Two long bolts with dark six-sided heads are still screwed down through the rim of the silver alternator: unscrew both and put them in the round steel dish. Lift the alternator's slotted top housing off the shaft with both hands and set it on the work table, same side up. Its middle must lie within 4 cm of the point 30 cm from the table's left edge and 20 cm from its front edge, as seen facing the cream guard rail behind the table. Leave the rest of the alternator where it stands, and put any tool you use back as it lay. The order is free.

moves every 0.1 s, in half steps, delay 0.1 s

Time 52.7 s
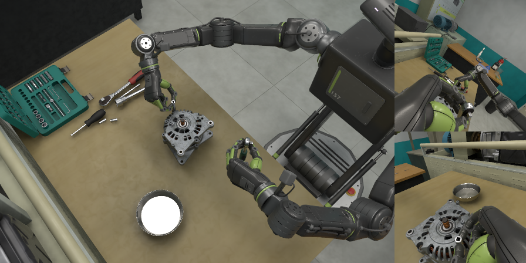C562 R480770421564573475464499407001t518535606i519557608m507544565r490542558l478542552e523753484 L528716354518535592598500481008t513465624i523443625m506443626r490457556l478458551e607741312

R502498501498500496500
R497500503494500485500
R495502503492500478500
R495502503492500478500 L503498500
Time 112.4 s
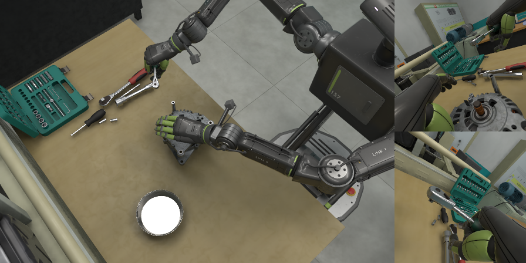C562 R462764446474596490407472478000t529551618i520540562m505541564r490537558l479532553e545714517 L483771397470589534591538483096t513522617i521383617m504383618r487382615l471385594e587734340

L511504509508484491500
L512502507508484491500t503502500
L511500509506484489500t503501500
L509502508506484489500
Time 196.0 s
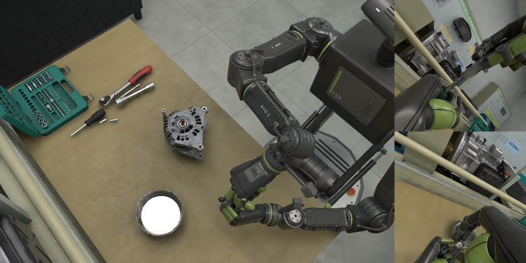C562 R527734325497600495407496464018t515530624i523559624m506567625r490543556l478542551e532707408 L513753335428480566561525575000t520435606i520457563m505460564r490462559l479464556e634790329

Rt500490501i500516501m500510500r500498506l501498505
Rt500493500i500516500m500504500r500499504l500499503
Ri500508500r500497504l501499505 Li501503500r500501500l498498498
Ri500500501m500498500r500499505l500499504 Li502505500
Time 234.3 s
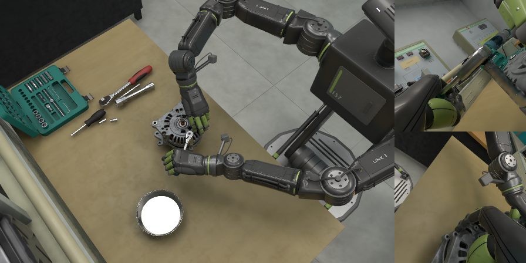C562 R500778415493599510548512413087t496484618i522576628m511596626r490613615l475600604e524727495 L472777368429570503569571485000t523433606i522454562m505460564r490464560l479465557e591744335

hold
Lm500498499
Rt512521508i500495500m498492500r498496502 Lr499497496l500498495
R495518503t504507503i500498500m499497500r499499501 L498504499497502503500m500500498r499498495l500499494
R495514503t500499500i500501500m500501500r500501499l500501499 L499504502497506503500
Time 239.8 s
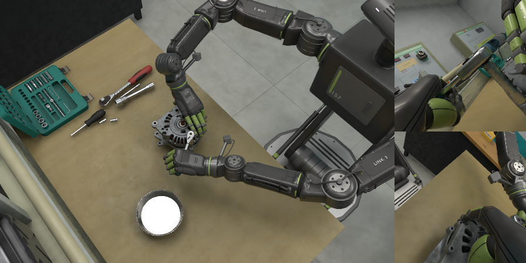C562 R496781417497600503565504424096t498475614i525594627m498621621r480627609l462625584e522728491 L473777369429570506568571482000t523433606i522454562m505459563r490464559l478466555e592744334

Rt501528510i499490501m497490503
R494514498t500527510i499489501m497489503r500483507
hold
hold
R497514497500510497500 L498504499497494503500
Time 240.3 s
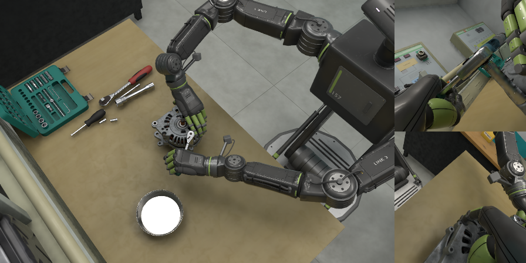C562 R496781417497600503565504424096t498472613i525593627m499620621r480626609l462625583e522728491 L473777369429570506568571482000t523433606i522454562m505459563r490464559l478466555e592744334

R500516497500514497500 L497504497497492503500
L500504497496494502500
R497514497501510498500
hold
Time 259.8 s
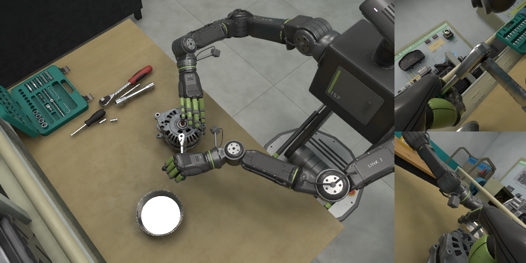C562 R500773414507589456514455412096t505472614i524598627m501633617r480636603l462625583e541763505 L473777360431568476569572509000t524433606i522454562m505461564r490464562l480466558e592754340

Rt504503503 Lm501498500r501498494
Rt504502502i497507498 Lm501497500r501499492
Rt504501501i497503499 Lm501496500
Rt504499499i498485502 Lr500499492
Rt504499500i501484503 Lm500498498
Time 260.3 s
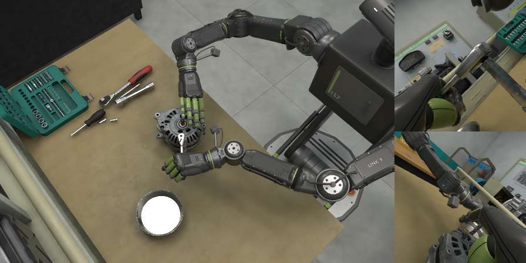C562 R500773414507589456515455412096t505472614i522601626m501633617r480636603l462625583e541764505 L473777360431568476569572508000t524433606i522454562m506458565r491465560l481467557e592754339

Ri501484502 Lm499501497r499498495l503497494
Ri500489500
Rt504502502
Rt504502502i500499500 Lm499503500r499495501
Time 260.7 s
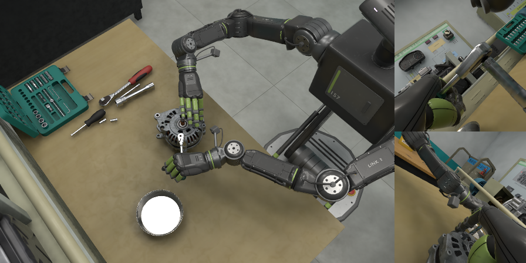C562 R500773414507589456515455412096t504471613i522574629m501633617r480636603l462625583e541764505 L473777360431568476569572508000t524433606i522454562m506458564r491466559l481467556e592754340

Rt504503502 Lm499504500r498495502l503497494
Rt505504503 Li499504500m500504499r498494502
Rt505505504i500502500 Li498505499r498495501l503497493
Rt505506504 Lm501498498r499496499
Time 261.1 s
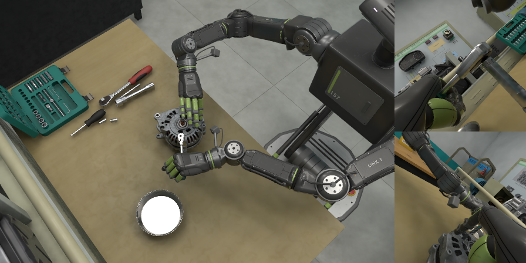C562 R500773415507589456515455412096t504473615i522573629m501633617r480636603l462625583e541764505 L473777360431568476569572508000t524433606i522454562m505463564r490463563l481467556e592754339

Li497505499m501496499r499498496
Rt505505503
R508498494498502499500 L506498499i500504500m500497500r501499494
R508496494498504499500 L508498499497494500500i501506499m499498500r501499492
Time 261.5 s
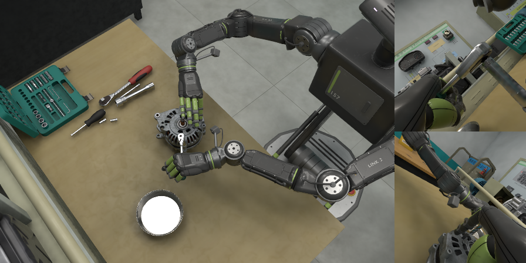C562 R500773415507589456515455412096t504474615i522572629m501633617r480636603l462625583e541764505 L473777360431568476569572508000t523433606i520454562m506460564r490464562l481467556e592754339

R509496495t505506504 L508498499i502506499m498498500r502499492
R511498493498504499500t505506504 L510498500496492502500m498499499r501499492
Rt505507504 Li499505499m499500498
Rt505507504 Li498504501m500501497r498498495l503497493
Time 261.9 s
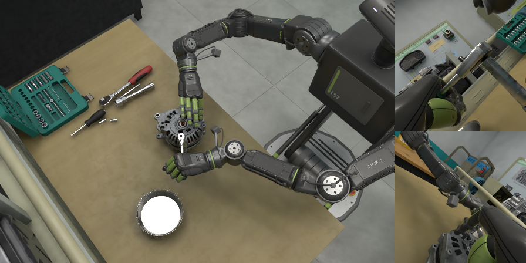C562 R500773415506590456513455411096t501474615i522572629m501633617r480636603l462625583e542763505 L474777360431568474568572509000t525433606i523454562m504459565r492465559l481467556e593755339

Rt505508505
R508496494t505509505
Rt505510506
R508498494497502500500t505510506 L506496502496494505500
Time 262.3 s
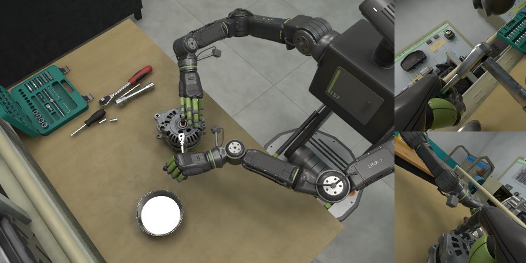C562 R500773415506590456513456411096t500474614i522572629m501633617r480636603l462625583e542763505 L474777360431568474568572509000t524433606i522454562m504459564r491466559l481467556e593755339

R509498492t505511506 L507494501494494513500
R509500492498502499500t505510506 L507492501495492519500
Rt505510505 L507490501495492519500
Rt505509505 L506492499494492513500
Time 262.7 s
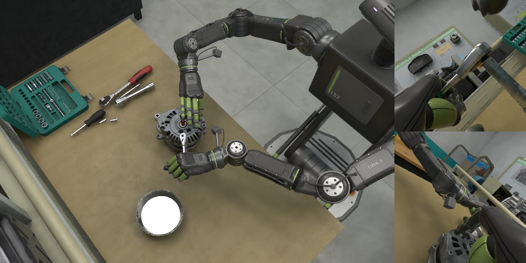C562 R500773415505590456512456411096t498475614i522572629m501633617r480636603l462625583e542763506 L474775360425560472560579508000t524433606i522454562m504459564r491466559l481467556e594757339

Rt505508505 L504496501
Rt505510506 L504498501497494503500m502500500r498495501
L504500501497494503500m503500500r498495502
Rt505510506 L503500500i499505500r498494502
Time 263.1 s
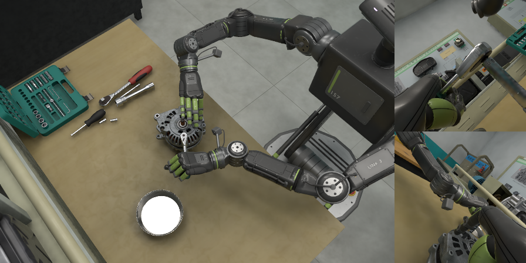C562 R500773415505590456512456411096t497475614i522572629m501633617r480636603l462625583e542764506 L474775360423557472558581507000t524433606i522454562m506460565r490465561l481467556e594758339

Li498505499m501500499r498495501
Lm499501498
R508500491497502497500t505509505 L506498499497490500500m497501498r499497497
L508500496497486500500
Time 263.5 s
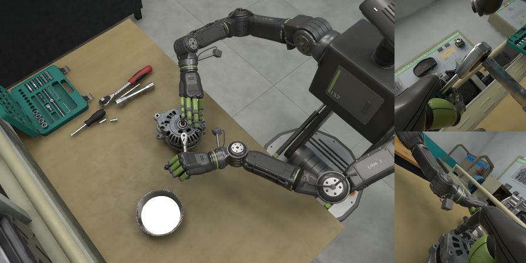C562 R500773415505590456511456411096t497475614i522572629m501633617r480636603l462625583e542764506 L475775360423557471558581508000t524433606i521454562m506460564r490463563l481467556e594758339

R510500490497504500500t505508505 L509500495497484500500
Rt505510506 L509500495497484500500i500505500m500498500r501499493
R509498492t505511506 L507500495496486502500i500505499m501497500r502499492
R508498491t505511506
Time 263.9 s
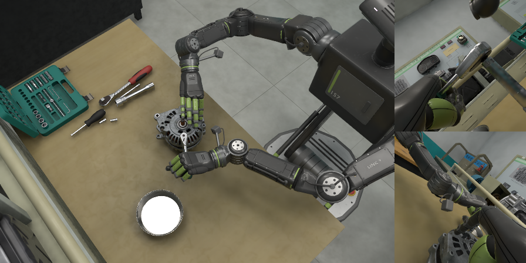C562 R500773414504590456510456411096t496475614i522572629m501633617r480636603l462625583e543764506 L476775359425557467557581511000t524433606i521454562m505459565r491464561l481467556e594759340

Rt505511506 Lm502497499r501499492
Rt505512507 L504500498497492500500m501499498r500498494
Li499505499m501500497r498498495
hold
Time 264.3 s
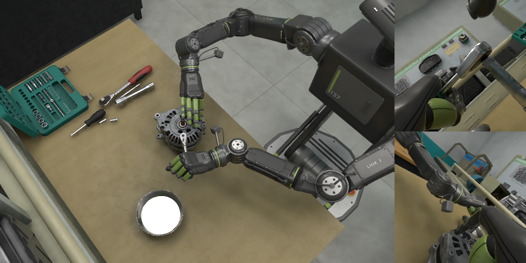C562 R500773415504590456510456411096t497475614i522572629m501633617r480636603l462625583e543764506 L476775359426557466557581511000t524433606i522454562m507458564r492466559l481467555e594759341

Rt505508504 L501500498
Rt506505503 Li499504501m498502500r499496500
R508500491497500497500t505504502 L504500498497492500500i498505499m497504501r498495502
Rt505506504 L507500498497488500500m497504501r498494502
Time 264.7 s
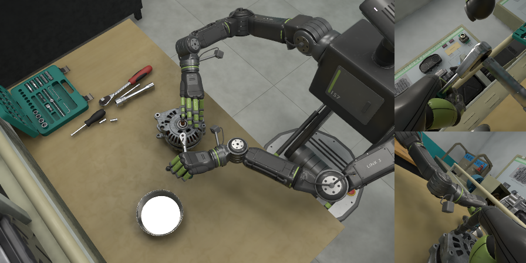C562 R501773414504590456510456411096t499475614i522572629m501633617r480636603l462625583e543764506 L476775359426557465557581512000t524433606i521454562m505460565r491465561l481467555e593759341

R505498494t505507505 L508500496496486502500i498505499m497503500r498495502l503497493
Rt505508506 L509500495494486501500m499500498r498496500
L508500496496488499500m501497497r499497497
Rt505506503 L505500497
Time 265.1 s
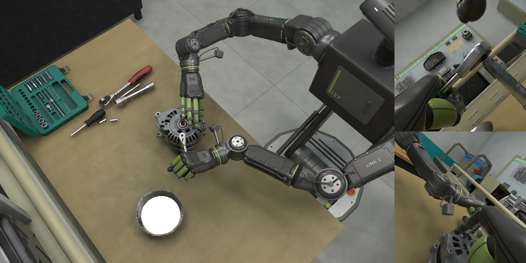C562 R501773414504589455510455411096t503478617i522572629m501633617r480636603l462625583e543764506 L477775358428557460556581515000t524433606i521454562m503462564r489463563l482467554e593760343

Rt504498498 Li500504501m503497500r501499494
Rt504493496 Li501505499m503496501r501499493
Rt503493497 Lm503496501r501499493
Rt503494498m501500500r502500502 Lr501498493
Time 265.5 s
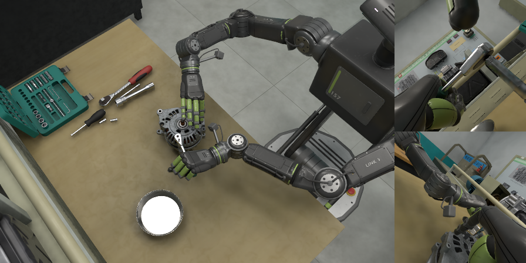C562 R501773413505589455510455411096t508474615i522572629m501633617r480636603l462625583e543764506 L478775358429557459556581516000t524433606i522454562m507457564r491464559l483467551e593760344

R503498500t503495498m502500501r503499503 Li499505499m500501500r499498495
R502498501t506496499m503500501r503498503 Li498505499m497504499r498497498
Rt507497500r502500502
R502498501t506499500m501500500
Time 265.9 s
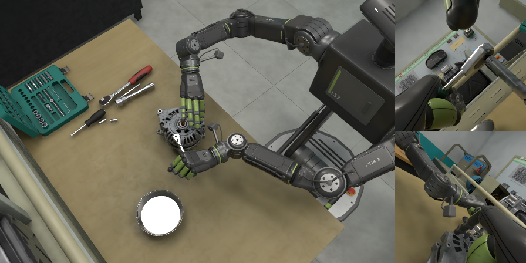C562 R501773414505589455509454411096t514471615i522572629m503633618r483636606l462625583e543765506 L477775358429557459556581517000t524433606i521454562m505460564r491464558l483467551e593760344

hold
hold
L501498498495502506500
L498496499491506511500
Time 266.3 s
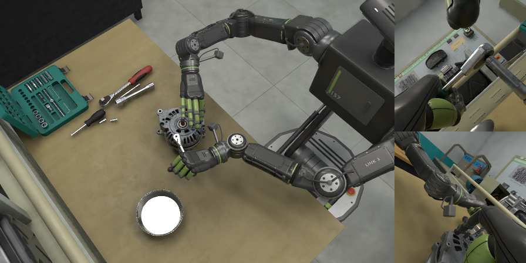C562 R501774414505589455509454411096t517469614i522572629m504633617r484636606l462625583e543765506 L477775358428556459555582516000t524433606i521454562m505461564r491464558l483467551e593760344

L497494500491508511500
L497494500493508512500
L497494500493508512500
L497494500492508509500
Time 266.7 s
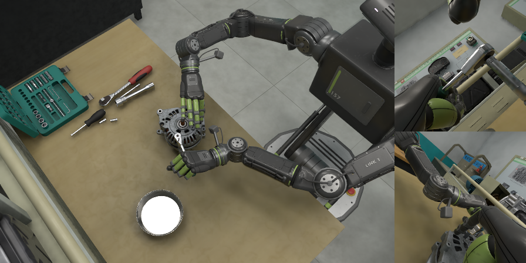C562 R501774414505589455509454411096t517469614i522572629m504633617r484636606l462625583e543765506 L476773359421548461549587510000t524433606i521454562m505461564r491464558l483467551e593760343

hold
hold
L503498500496500502500
hold
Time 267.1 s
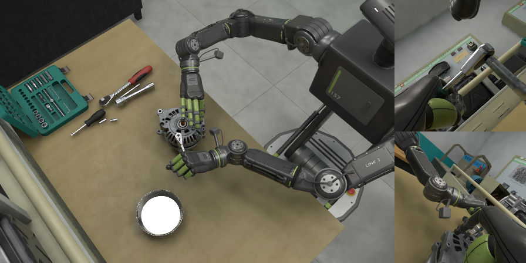C562 R501774414505589455509454411096t517469614i522572629m504633617r484636606l462625583e543765506 L476772359420546462547588508000t524433606i521454562m505461564r491464558l483467551e593760343

hold
L501498498497502500500
L500496500497504500500
L500494500
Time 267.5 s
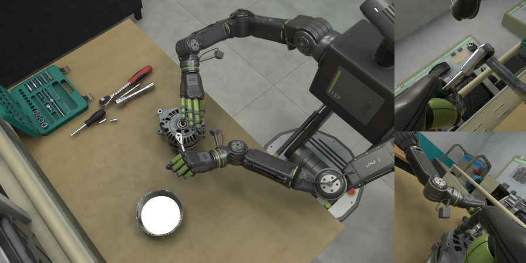C562 R501774414505589455509454411096t517469614i522572629m504633617r484636606l462625583e543765506 L475772359419546463547588507000t524433606i521454562m505461564r491464558l483467551e593760342

L500494500499502502500
L503492500499500502500
L506492499497498500500
hold
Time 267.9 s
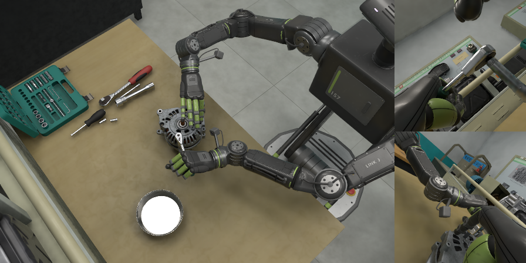C562 R501774414505589455509454411096t517469614i522572629m504633617r484636606l462625583e543765506 L475772359419545463547588506000t524433606i521454562m505461564r491464558l482467550e593760342

L504496498
hold
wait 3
L504496498e496492499
L505496497
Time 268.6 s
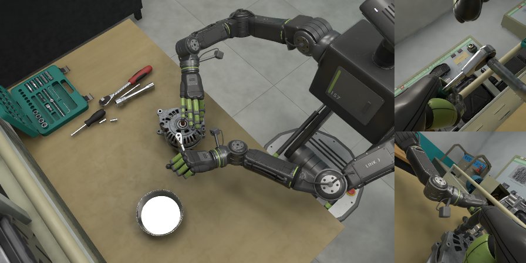C562 R501774414505589455509454411096t517469614i522572629m504633617r484636606l462625583e543765506 L475772359419545463547588506000t524433606i521454562m505461564r491464558l482467550e593759342

hold
L503496497
hold
hold
L503496497502500501500
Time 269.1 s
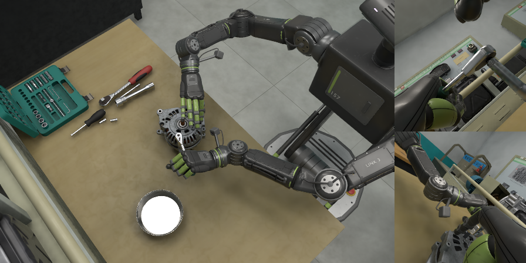C562 R501774414505589455509454411096t517469614i522572629m504633617r484636606l462625583e543765506 L476771359419545462546588506000t524433606i521454562m505461564r491464558l482467550e593759342

L504496498504500501500
hold
L503496500503500500500
L501496498i499505500m501499500r499497502
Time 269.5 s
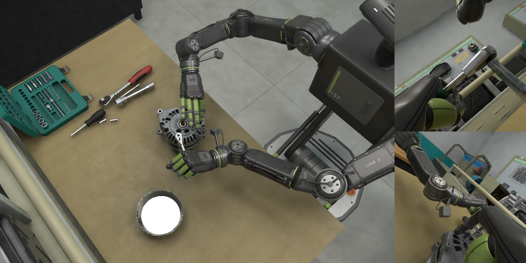C562 R501774414505589455509454411096t517469614i522572629m504633617r484636606l462625583e543765506 L476771359419545463546589508000t524433606i521455562m505461564r491464558l482467550e593759342

Li499505498r498495503
Lr498494503
Lr498495502
Lr498496499
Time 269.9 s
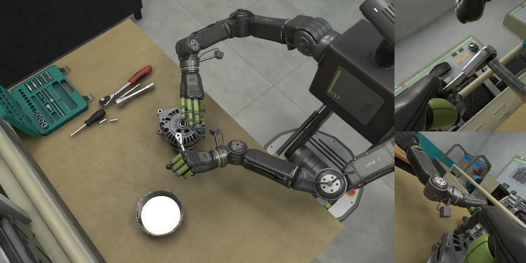C562 R501774414505589455509454411096t517469614i522572629m504633617r484636606l462625583e543765506 L475771359419545463546589508000t524433606i521455562m506460564r490461562l482466550e593759342

L503498500504502501500r499498496
L504502501507502504500
L504504501509500502500
L504504501509500502500
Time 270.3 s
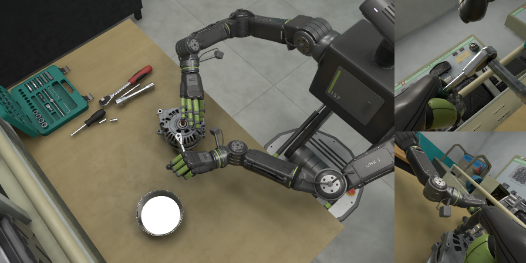C562 R501774414505589455509454411096t517469614i522572629m504633617r484636606l462625583e543765506 L476772359418546465544589512000t524433606i521455562m506460564r490461562l482466550e593760343

hold
hold
hold
hold
hold
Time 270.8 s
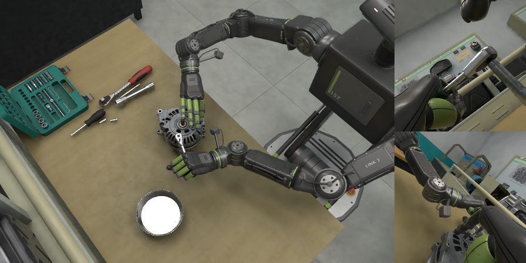C562 R501774414505589455509454411096t517469614i522572629m504633617r484636606l462625583e543765506 L476773359418546466544589513000t524433606i521455562m506460564r490461562l482466550e594761343

L503496503
hold
L503498503
hold
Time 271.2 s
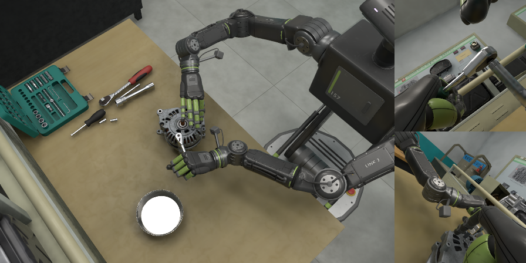C562 R501774414505589455509454411096t517469614i522572629m504633617r484636606l462625583e543765506 L476773359418546466544589513000t524433606i521455562m506460564r490461562l482466550e594761343

hold
L503494500
hold
L504492501502500501500
hold
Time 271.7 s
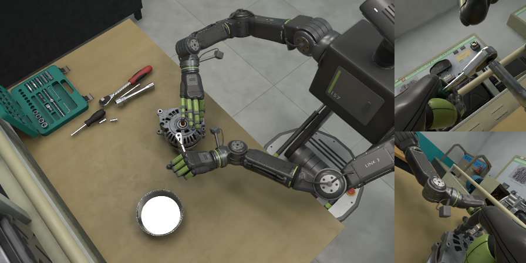C562 R501774414505589455509454411096t517469614i522572629m504633617r484636606l462625583e543765506 L476773359418546466544589513000t524433606i521455562m506460564r490461562l482466550e594761343

hold
L503496500
hold
hold
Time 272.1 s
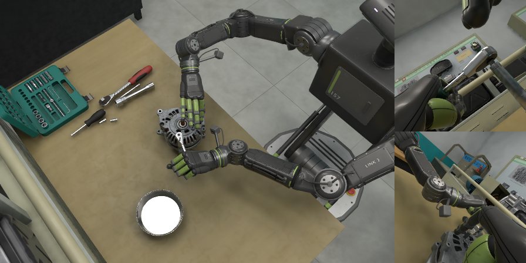C562 R501774414505589455509454411096t517469614i522572629m504633617r484636606l462625583e543765506 L476772360418545466543589514000t524433606i521455562m506460564r490461562l482466550e594761343

hold
L503492500
L503490500
L503488500
L503490500
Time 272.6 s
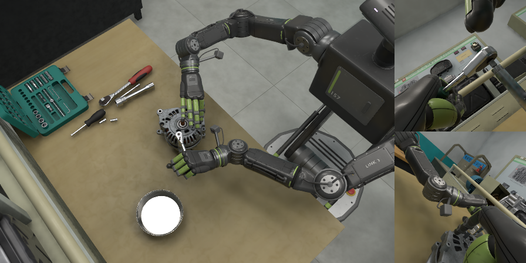C562 R501774414505589455509454411096t517469614i522572629m504633617r484636606l462625583e543765506 L476771360418545466543589514000t524433606i521455562m506460564r490461562l482466550e594761343

L503488500
L503490500
L503492500
hold
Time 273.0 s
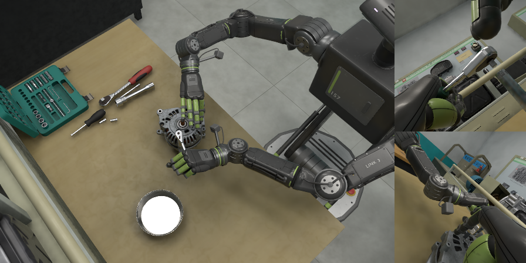C562 R501774414505589455509454411096t517469614i522572629m504633617r484636606l462625583e543765506 L476770360418545466543589514000t524433606i521455562m506460564r490461562l482466550e593760342

hold
hold
R502470504502502501500 L514488480501508498500
R499442507503506500500 L523480462501518498500
R495436496506514499500 L521480455500528500500
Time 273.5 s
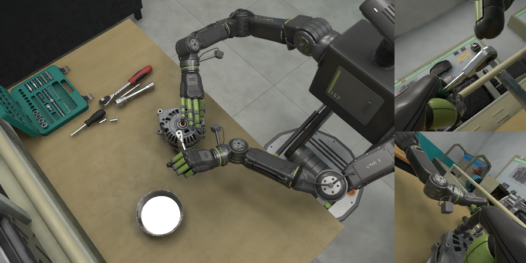C562 R500770414504589455508455411096t517469614i522572629m504633617r484636606l462625583e542761507 L477769357417546470545589512000t524433606i521455562m506460564r490461562l482466550e597760335

R493446484508520499500 L511486465500536500500e528478437
R489450478511524499500 L505492468500538500500e525478448
R489450478513524500500 L505490468500536500500
R492454478511524499500 L507492469500534500500
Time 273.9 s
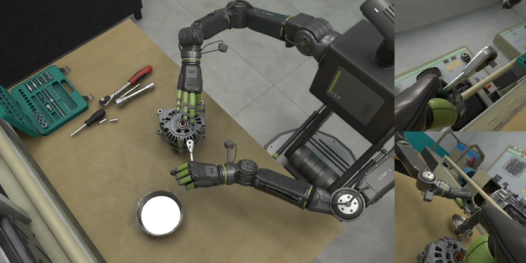C562 R498759411499593462494462408096t517469614i522572629m504633617r484636606l462625583e537749508 L479766350412546491546589500000t524433606i521455562m506460564r490461562l482466550e603756323

R494458479508522499500 L507490472502532501500e515492479
R494468485506516499500e485476490 L506498479501524498500
hold
L503498500
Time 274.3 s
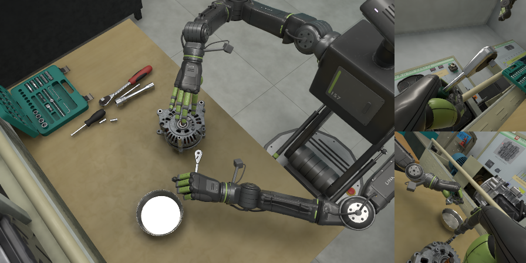C562 R496752408494595469481469407096t517469614i522572629m504633617r484636606l462625583e534742507 L479766346412546509546589491000t524433606i521455562m506460564r490461562l482466550e605754320

hold
hold
hold
hold
R505496497 L503496497
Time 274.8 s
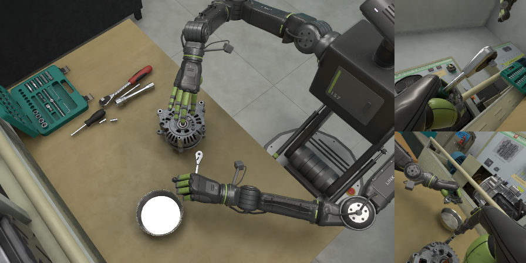C562 R496752408495595469481468407096t517469614i522572629m504633617r484636606l462625583e534742507 L479766346412546509545589492000t524433606i521455562m506460564r490461562l482466550e605754320

hold
hold
hold
R503498500i500504500
Rt499505503i501512500m501495503r500488507l500498502
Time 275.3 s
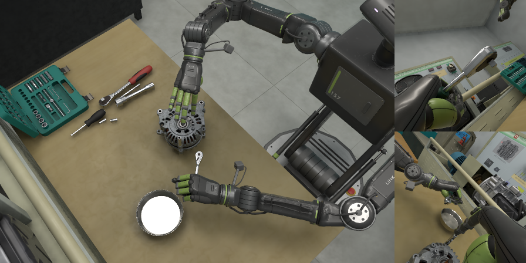C562 R496752408495595469481468407096t517469614i522573629m504633617r484636606l462625583e534743507 L479766346412546509545589492000t524433606i521455562m506460564r490461562l482466550e605754320

Rt498511506i502523498m502486506r502449514l504476518
Rt498516508i502524497m502479507r505413489l513435515
Rt499514506i501522495m502480505r505423457l516421481
Rm501487502r503459448l511442457
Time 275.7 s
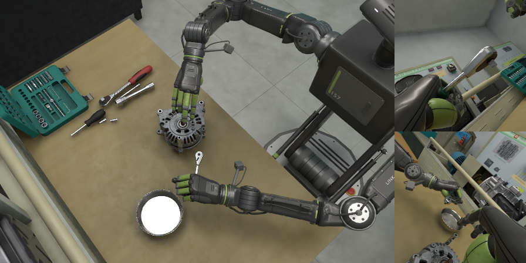C562 R496752408495595469481468407096t515484622i524598627m506612625r489549598l475557600e534743507 L479766346412546509545589492000t524433606i521455562m506460564r490461562l482466550e605754320

Rl504481463
Rr501499490l501499484
hold
Rr500500499l500501497
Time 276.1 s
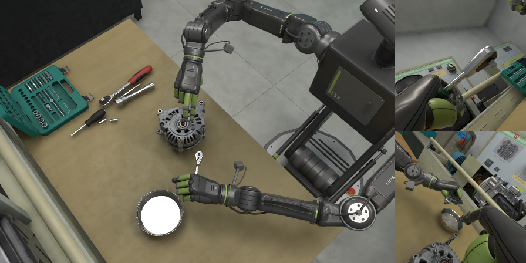C562 R496752408495595469481468407096t516488623i523602626m506606625r490540567l479539561e534743507 L479766346412546509545589492000t524433606i521455562m506460564r490461562l482466550e605754320

Rl500500498
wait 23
R497500487507526495500t499512501i500494500m500493500
R492502475512552489500t499517501i500489500m500488500
R490500468511562486500t500516501i500489500m500488500
